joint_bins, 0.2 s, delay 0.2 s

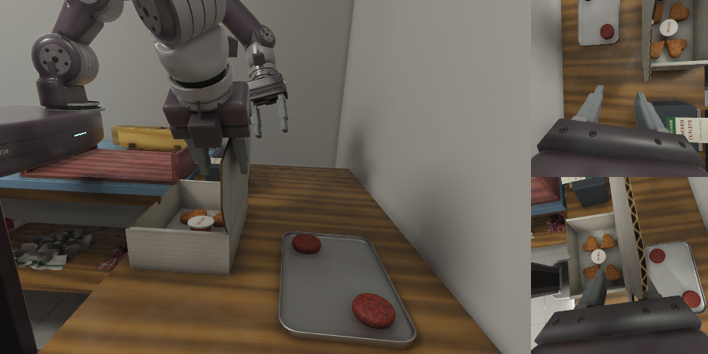R joints 3 24 25 91 49 50 49, 481 -81 171, 6 57 -82, 100 1 8, 47. L joints 13 29 18 85 37 48 39, 535 198 183, 19 -42 -89, -95 16 -28, 55. Torso joints 674. Base. Camera 567 -493 284, -5 95 -30, 100 7 4

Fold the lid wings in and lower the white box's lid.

127 129 127 127 127 128 130 112 127 126 129 130 130 125 128 149 128 128 128 128
